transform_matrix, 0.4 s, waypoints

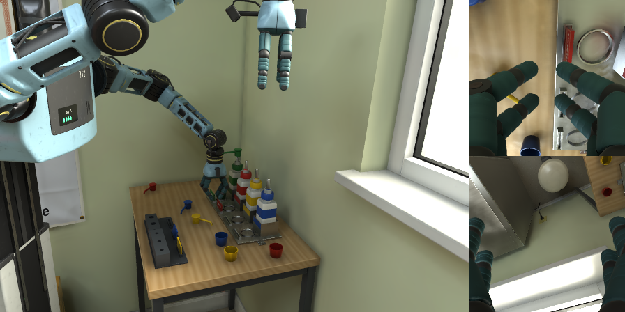R 576 -114 581, 0 0 -100, 0 100 0, 112, tips 19 -66 131, 19 66 131, -19 66 131, -19 -66 131. L 405 432 86, 1 0 -100, 92 40 0, 16, tips 18 16 131, 19 -16 131, -19 -16 131, -19 16 131. Base. Camera 553 -787 642, -6 95 -31, 100 7 4
right matrix: -1.000 0.000 -0.003 0.576 0.000 1.000 -0.002 -0.114 0.003 -0.002 -1.000 0.581; gripper: 0.112; thumb: 0.019 -0.066 0.131; index: 0.019 0.066 0.131; middle: -0.019 0.066 0.131; ring: -0.019 -0.066 0.131
left matrix: -0.398 0.917 0.006 0.405 0.918 0.398 -0.002 0.432 -0.005 0.005 -1.000 0.086; gripper: 0.016; thumb: 0.018 0.016 0.131; index: 0.019 -0.016 0.131; middle: -0.019 -0.016 0.131; ring: -0.019 0.016 0.131
base: 0.000 0.000 0.000

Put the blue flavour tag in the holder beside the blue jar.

right matrix: -1.000 0.000 -0.001 0.576 0.000 1.000 -0.001 -0.114 0.001 -0.001 -1.000 0.581
left matrix: -0.406 0.914 -0.001 0.316 0.914 0.406 -0.006 0.279 -0.005 -0.004 -1.000 0.077; ring: -0.019 0.015 0.131
